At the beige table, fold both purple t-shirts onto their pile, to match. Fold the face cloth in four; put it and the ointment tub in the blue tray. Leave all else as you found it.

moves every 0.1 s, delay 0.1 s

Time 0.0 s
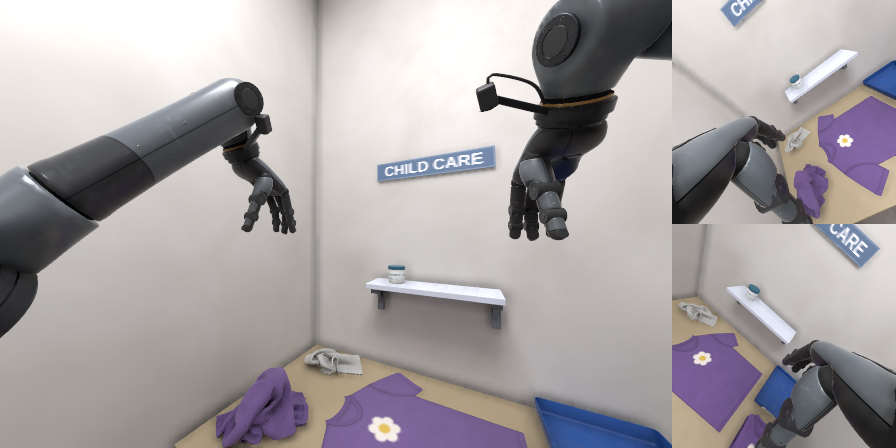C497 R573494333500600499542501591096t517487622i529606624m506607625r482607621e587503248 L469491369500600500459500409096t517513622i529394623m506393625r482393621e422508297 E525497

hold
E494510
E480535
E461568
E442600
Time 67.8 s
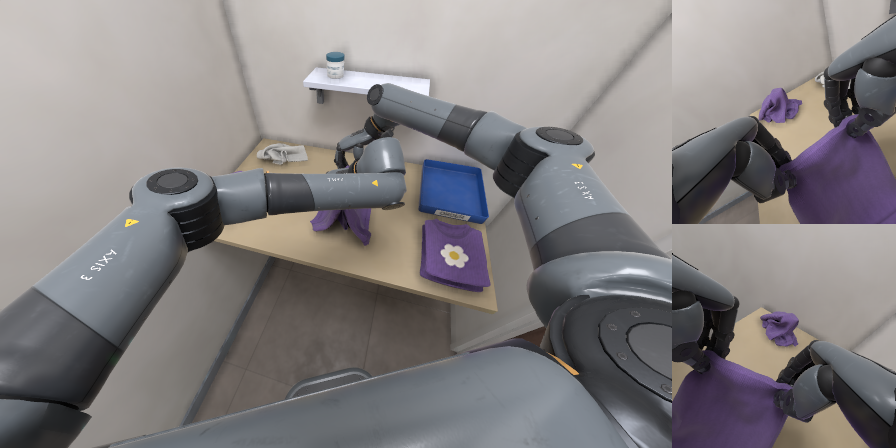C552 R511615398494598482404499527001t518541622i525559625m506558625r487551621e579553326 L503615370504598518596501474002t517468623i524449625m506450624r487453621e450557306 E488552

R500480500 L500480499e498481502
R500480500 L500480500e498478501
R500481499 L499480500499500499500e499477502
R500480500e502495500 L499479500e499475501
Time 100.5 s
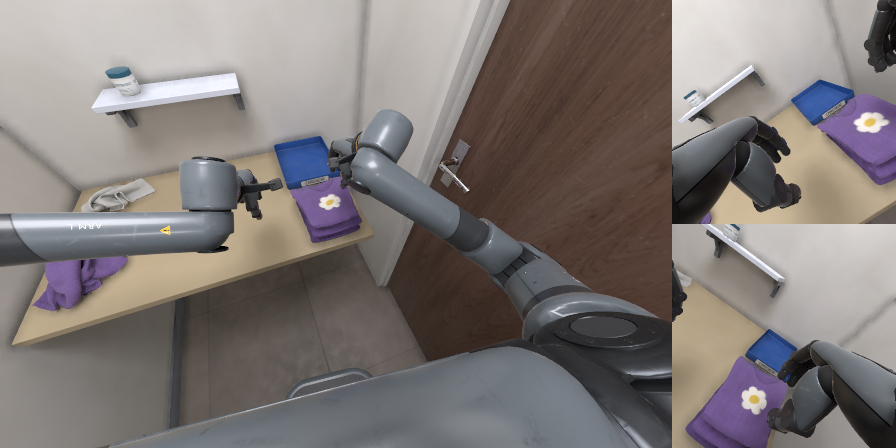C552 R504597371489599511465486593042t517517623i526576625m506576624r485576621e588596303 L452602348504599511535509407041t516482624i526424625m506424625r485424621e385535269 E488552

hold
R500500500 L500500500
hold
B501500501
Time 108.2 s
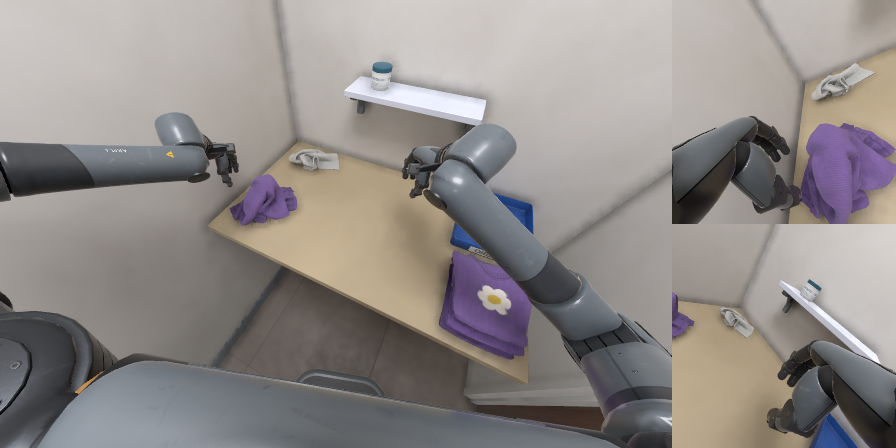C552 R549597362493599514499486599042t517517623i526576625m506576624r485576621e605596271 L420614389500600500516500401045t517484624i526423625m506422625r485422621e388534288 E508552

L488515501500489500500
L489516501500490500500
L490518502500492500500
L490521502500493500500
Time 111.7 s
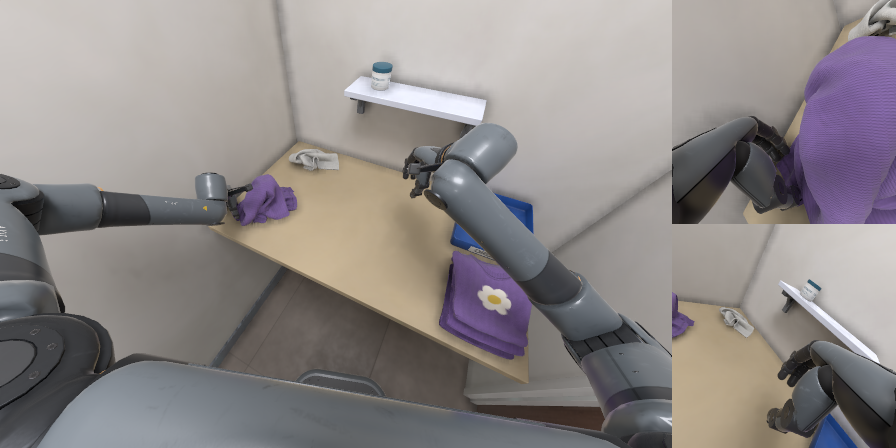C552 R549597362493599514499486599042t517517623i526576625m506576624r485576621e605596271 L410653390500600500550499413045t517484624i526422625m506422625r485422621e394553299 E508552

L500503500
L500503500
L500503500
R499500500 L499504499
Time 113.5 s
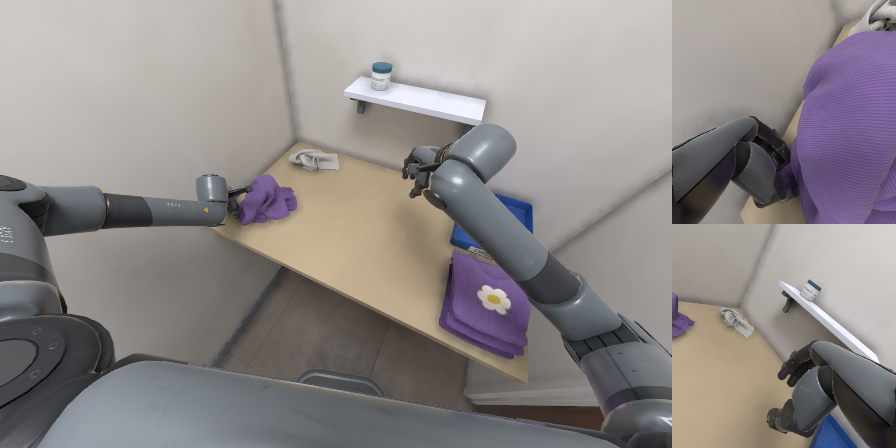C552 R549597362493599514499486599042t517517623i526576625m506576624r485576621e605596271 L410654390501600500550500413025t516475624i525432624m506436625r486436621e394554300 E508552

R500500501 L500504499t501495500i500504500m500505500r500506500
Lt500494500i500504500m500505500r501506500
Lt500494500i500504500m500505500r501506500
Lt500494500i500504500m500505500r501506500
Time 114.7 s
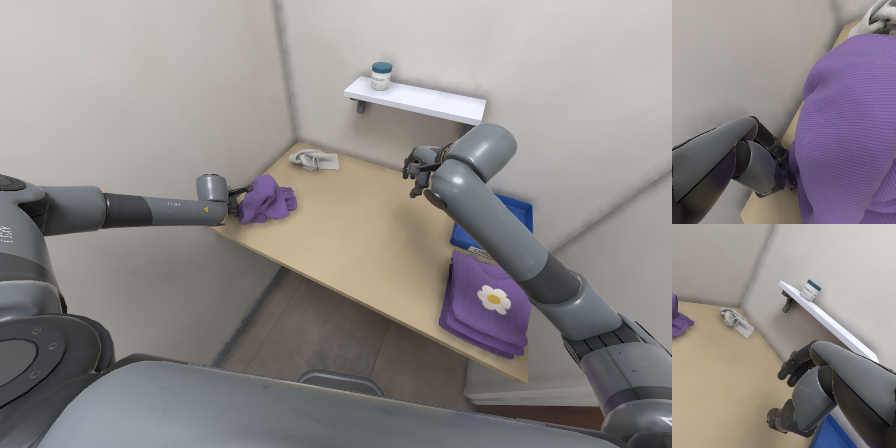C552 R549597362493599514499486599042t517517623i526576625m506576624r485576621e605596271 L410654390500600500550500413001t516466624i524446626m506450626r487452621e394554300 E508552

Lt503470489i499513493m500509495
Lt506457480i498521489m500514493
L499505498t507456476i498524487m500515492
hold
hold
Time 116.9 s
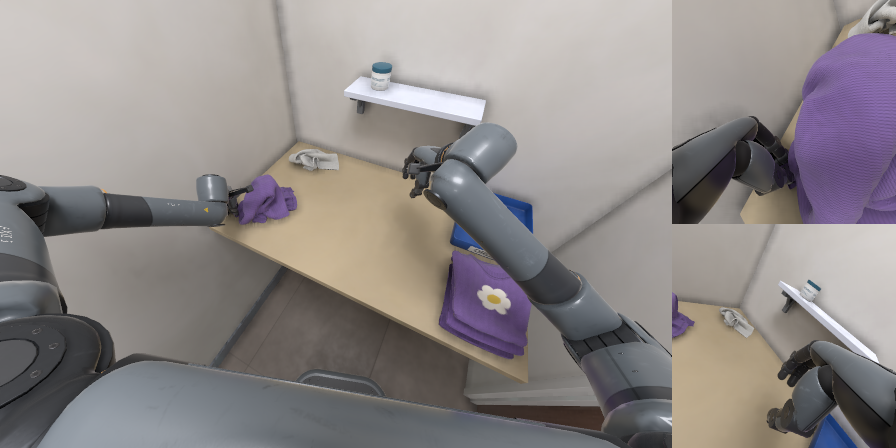C552 R549597362493599514499486599042t517517623i526576625m506576624r485576621e605596271 L410654390501600500550500413000t516462624i524446625m506449626r487452621e394554300 E508552

L503493499499501500500
L505485499499502500500
L507477498500502500500
L509470498500502500500
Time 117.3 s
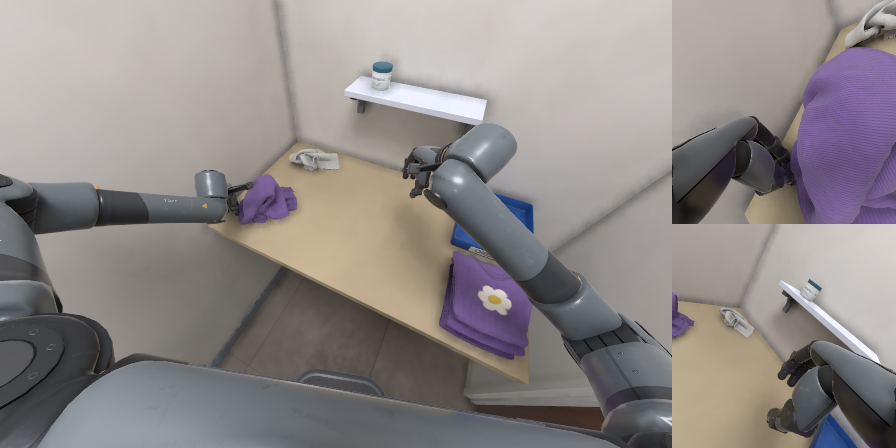C552 R549597362493599514499486599042t517517623i526576625m506576624r485576621e605595271 L412648389501600499548499412000t516462624i524446625m506449626r487452621e393550298 E508552

L510467499500502500500
L511466500501503501500
L511466499501504501500
L511466499502504501500e496482492
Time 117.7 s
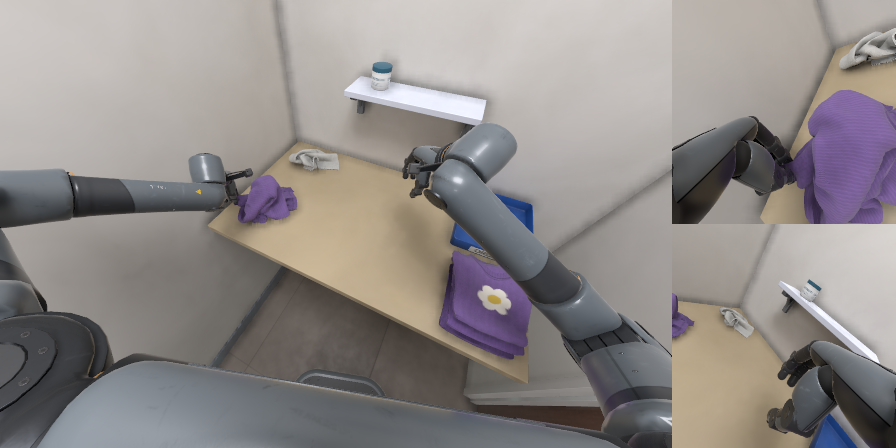C552 R549597362493599514499486599042t517517623i526576625m506576624r485576621e605595271 L417634389500600501544501410000t516462624i524446625m506449626r487452621e391544294 E508552

L511465500502504501500
L511466500502504501500
L512466500502504501500
L511466500503504501500
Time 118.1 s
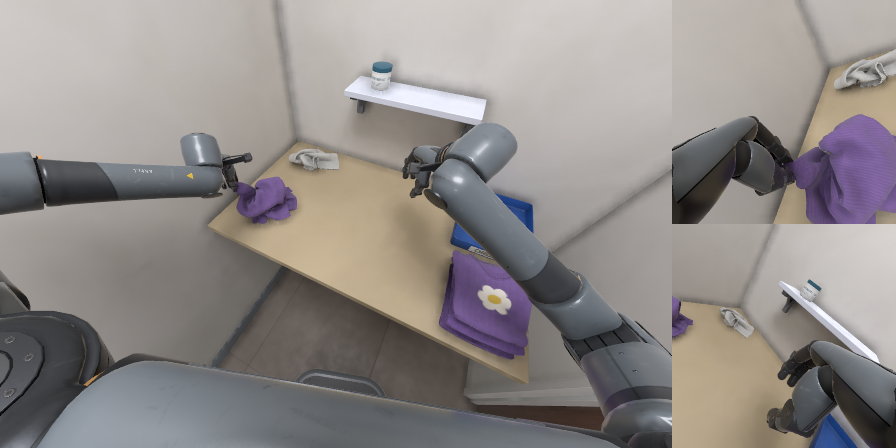C552 R549597362493599514499486599042t517517623i526576625m506576624r485576621e605595271 L421619389498600504539505408000t516462624i524446625m506449626r487452621e389538291 E508552

L512466501503504501500
L512466501502504501500
L512466500502504501500
L512466500502504501500
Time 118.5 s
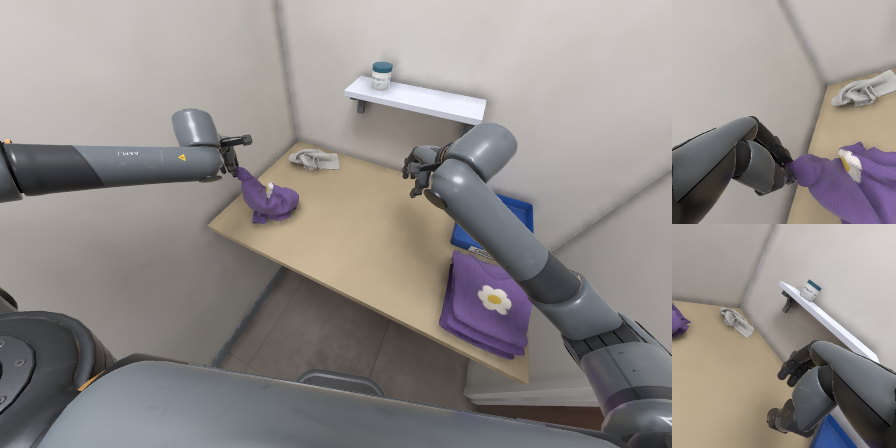C552 R549597362493599514499486599042t517517623i526576625m506576624r485576621e605595271 L427604390497600508534509406000t516462624i524446625m506449626r487452621e388534288 E508552

L512466500503504501500
L511467499503504500500e500489495
L512467498502504500500
L512467497502504501500
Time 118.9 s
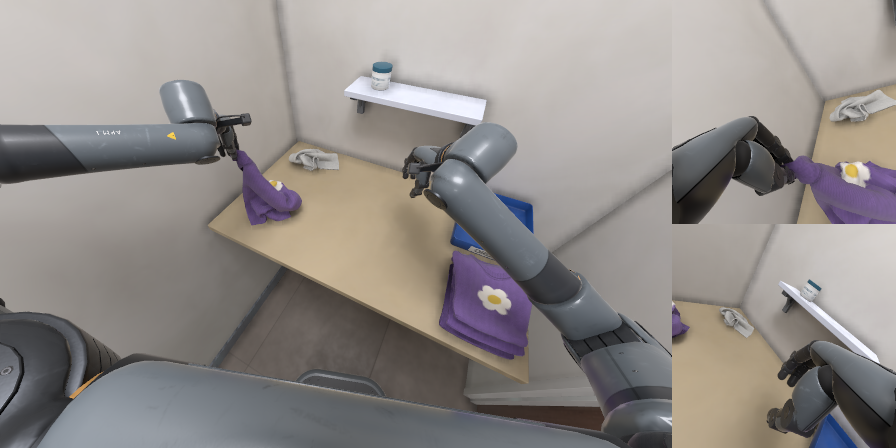C552 R549597362493599514499486599042t517517623i526576625m506576624r485576621e605596271 L432590390497599513528513405000t516462624i524446625m506449626r487452621e388530286 E508552

L513467496503504501500
L513467496503505501500
L512468495503505501500
L512468494503505500500
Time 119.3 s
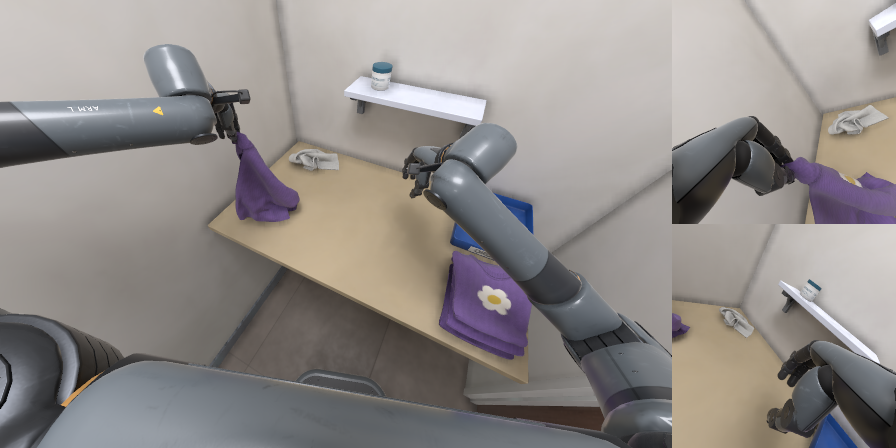C552 R549597362493599514499486599042t517517623i526576625m506576624r485576621e605596271 L437576388496598517521518404000t516462624i524446625m506449626r487452621e388527284 E508552

L513469493503505500500
L514468494504505500500
L515468494504506500500
L515468493504506500500
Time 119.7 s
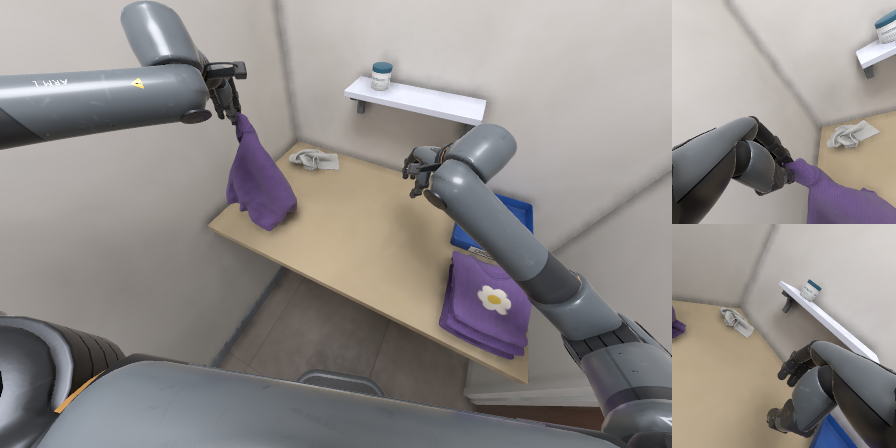C552 R549597362493599514499486599042t517517623i526576625m506576624r485576621e605596271 L442564386497597522515522404000t516462624i524446625m506449626r487452621e387525282 E508552

L515468493504505500500
L515469493504505500500
L516470492504506500500
L517470492504506500500e502492498
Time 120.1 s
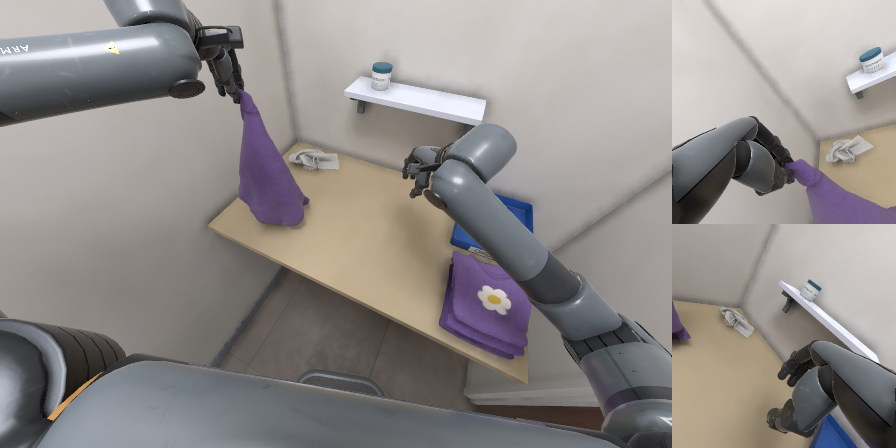C552 R549597362493599514499486599042t517517623i526576625m506576624r485576621e605596271 L450549383500596529506529405000t516462624i524445625m506449626r487452621e388523280 E508552

L517470492504506500500e503492499
L517469492504506500500e503493500
L517470492504505500500
L518470491504505500500
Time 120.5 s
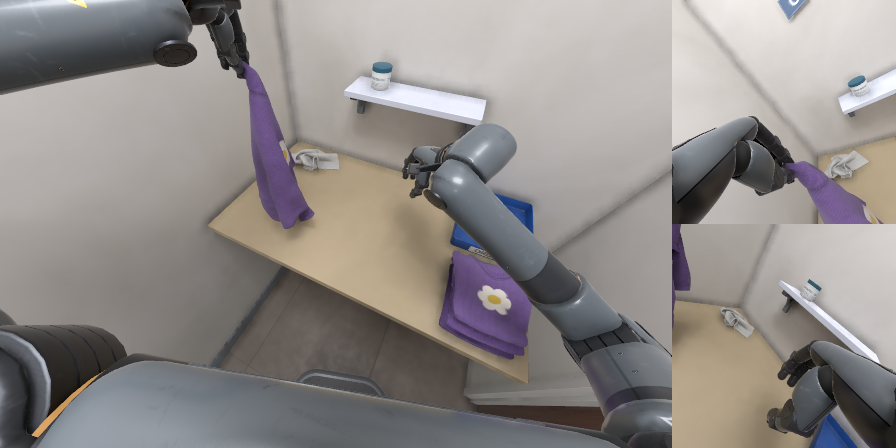C552 R549597362493599514499486599042t517517623i526576625m506576624r485576621e605596271 L456537380502594534499534406000t516461624i524445625m506449626r487452621e389520280 E508552

L518470491504506500500
L518470491504506500500
L518470490504505500500
L519471490504505500500
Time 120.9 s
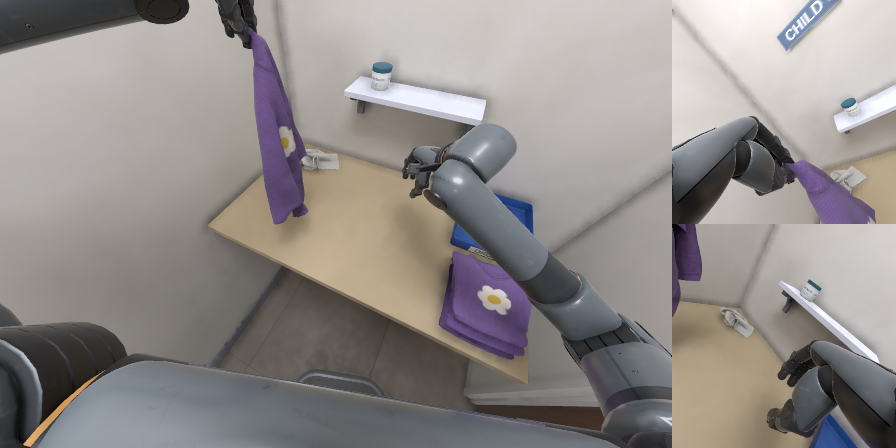C552 R549597362493599514499486599042t517517623i526576625m506576624r485576621e605596271 L465523376505592540490540409000t516461624i524445625m506449626r487452621e391517282 E508552

L518471490504505500500
L517474491503505500500
L515478492503505500500
L512483494
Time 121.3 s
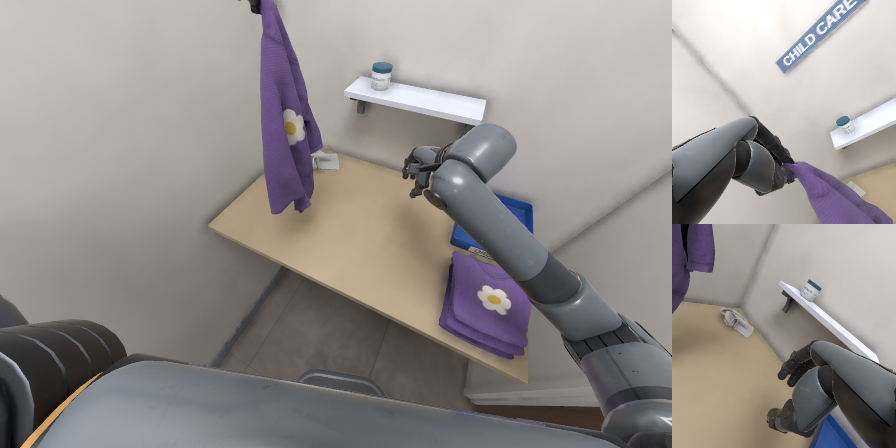C552 R549597362493599514499486599042t517517623i526576625m506576624r485576621e605596271 L473511373508589544484545412000t516461624i524445625m506449626r487452621e393514284 E508552

L508489496501502500500
L504494498501502500500e501496498
hold
hold
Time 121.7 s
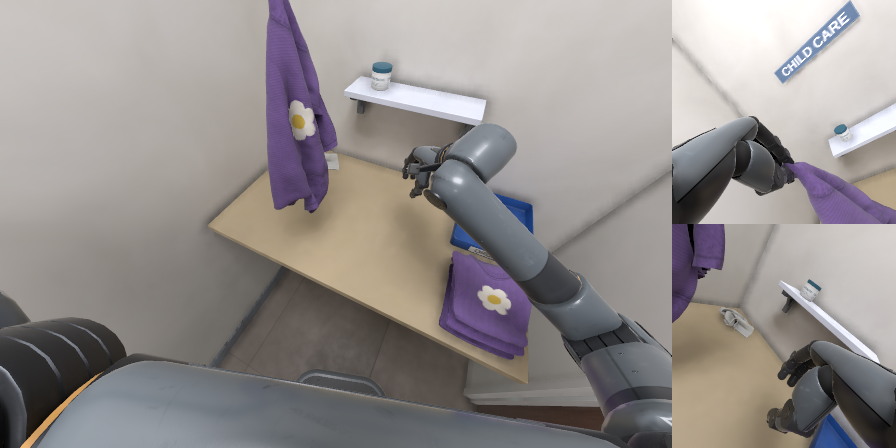C552 R549597362493599514499486599042t517517623i526576625m506576624r485576621e605596271 L475508372509589545482546413000t516461624i524445625m506449626r487452621e394513285 E508552

hold
hold
hold
hold
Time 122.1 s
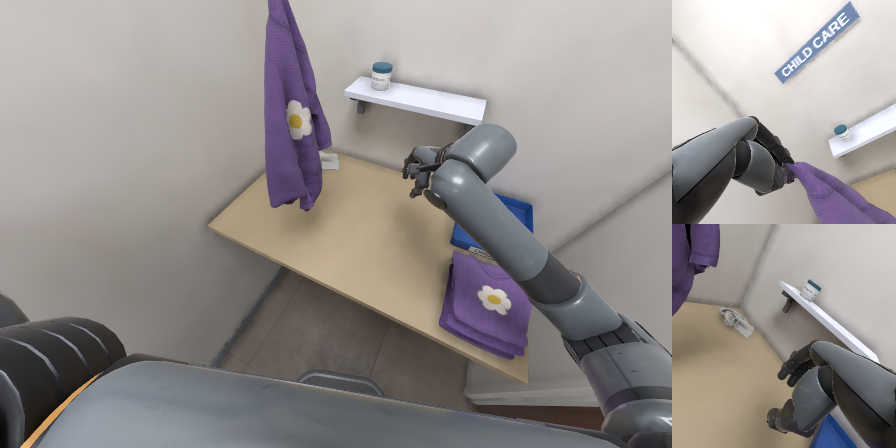C552 R549597362493599514499486599042t517517623i526576625m506576624r485576621e605596271 L475508372509589545482546413000t516461624i524445625m506449626r487452621e394513284 E508552

hold
hold
hold
hold
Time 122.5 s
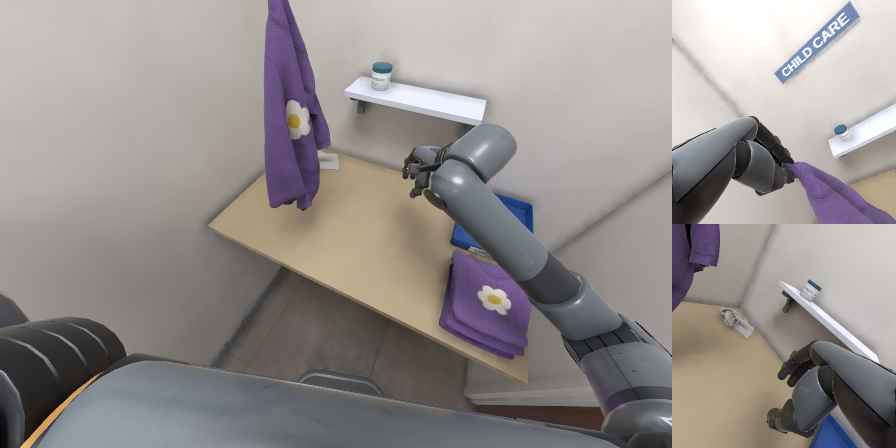C552 R549597362493599514499486599042t517517623i526576625m506576624r485576621e605596271 L475508372509589545482546413000t516461624i524445625m506449626r487452621e394513285 E508552

hold
hold
hold
hold
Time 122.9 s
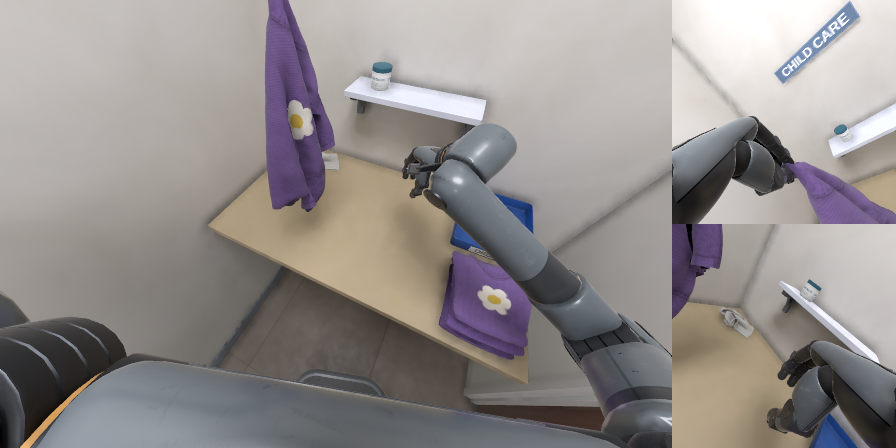C552 R549597362493599514499486599042t517517623i526576625m506576624r485576621e605596271 L475508372509589545482546413000t516461624i524445625m506449626r487452621e394513284 E508552

hold
hold
hold
hold
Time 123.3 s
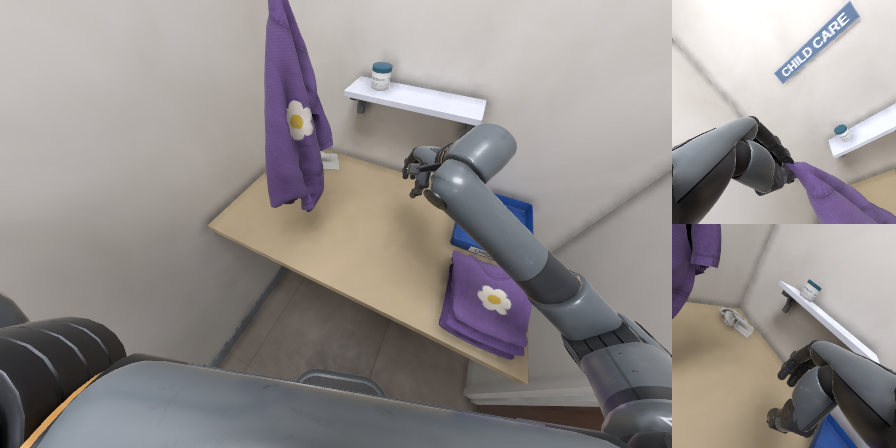C552 R549597362493599514499486599042t517517623i526576625m506576624r485576621e605596271 L475508372509589545482546413000t516461624i524445625m506449626r487452621e394513284 E508552

hold
hold
hold
hold
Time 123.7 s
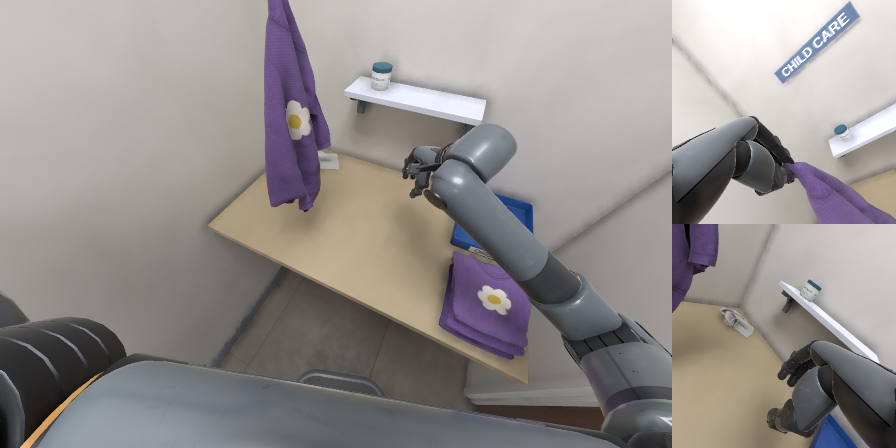C552 R549597362493599514499486599042t517517623i526576625m506576624r485576621e605596271 L475508372509589545482546413000t516461624i524445625m506449626r487452621e394513284 E508552

hold
hold
hold
hold
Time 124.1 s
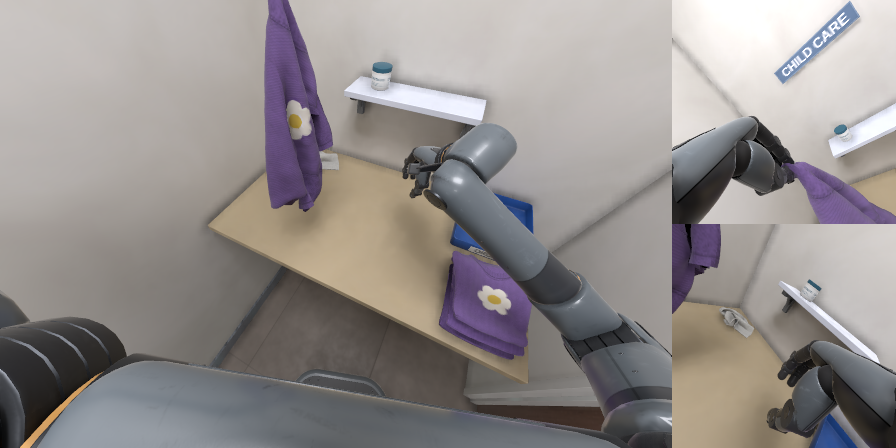C552 R549597362493599514499486599042t517517623i526576625m506576624r485576621e605596271 L475508372509589545482546413000t516461624i524445625m506449626r487452621e394513284 E508552

hold
hold
hold
hold
hold
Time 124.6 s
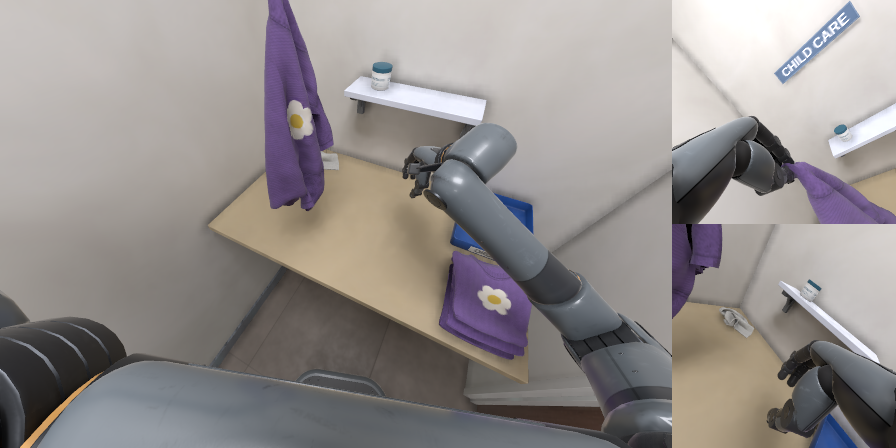C552 R549597362493599514499486599042t517517623i526576625m506576624r485576621e605596271 L475508372509589545482546413000t516461624i524445625m506449626r487452621e394513284 E508552

hold
hold
hold
hold
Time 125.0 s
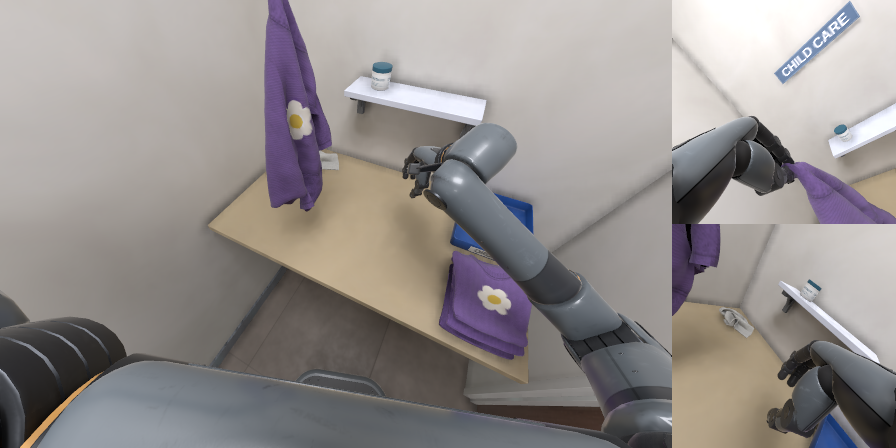C552 R549597362493599514499486599042t517517623i526576625m506576624r485576621e605596271 L475508372509589545482546413000t516461624i524445625m506449626r487452621e394513284 E508552

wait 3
R498496501500500502500t500497500i500503500m500503500r500503500
R495492504499499505500t500495500i501505500m500505500r500505500
R492488507499499508500
R490485508499498510500
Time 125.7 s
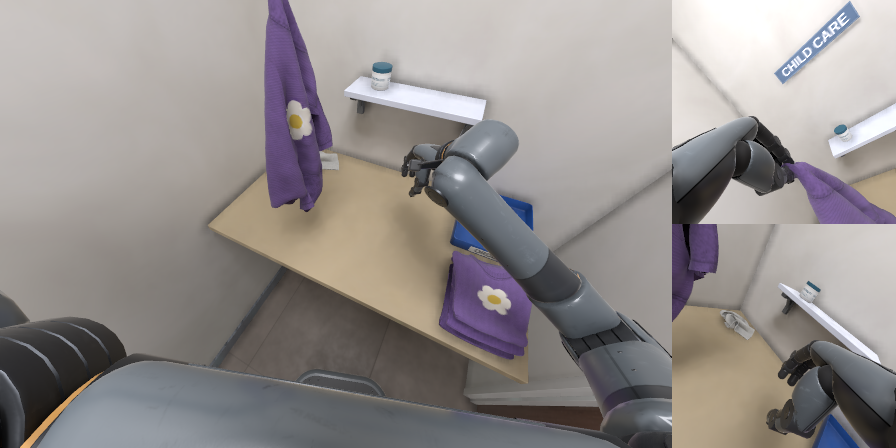C552 R548595363489599513499487599047t517515623i526578625m506578624r485579621e605595272 L475508372509589545482546413000t516461624i524445625m506449626r487452621e394513285 E508552

R487481510499498513500
R486480511498498515500
R485480511498498515500
R485481510498497515500
